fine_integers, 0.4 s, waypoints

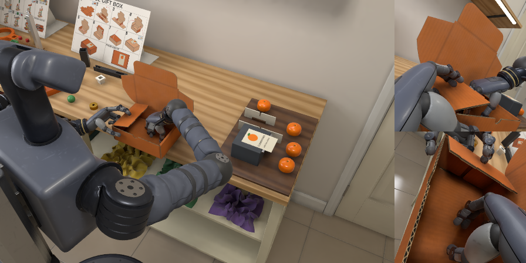R 498 136 817, 0 0 -100, 6 100 0, 33, tips 15 21 124, 23 68 125, 6 70 124, -10 41 63, -21 40 56. L 423 238 877, 36 -92 -16, -85 -25 -47, 76, tips 15 -1 124, 24 -92 126, 7 -93 125, -10 -40 66, -22 -39 59. Base. Camera -170 -604 1815, 56 45 -70, 64 -77 2
49798,13621,81694,879,31393,12,3320,1507,2096,12382,2296,6783,12482,596,7049,12444,-972,4064,6261,-2103,3959,5607,42331,23772,87716,13936,-15730,16812,7616,1509,-142,12441,2416,-9214,12560,747,-9301,12518,-996,-4009,6580,-2159,-3916,5922,0,0,0

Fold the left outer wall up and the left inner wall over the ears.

49825,13489,80189,807,31453,53,3148,1487,2387,12386,2335,6963,12515,594,6993,12439,-987,4062,6170,-2110,3967,5604,42717,23834,86874,15069,-16396,15506,7463,1516,-144,12442,2425,-9277,12472,565,-9108,12517,-1005,-4046,6582,-2125,-3919,5960,-20,1,1
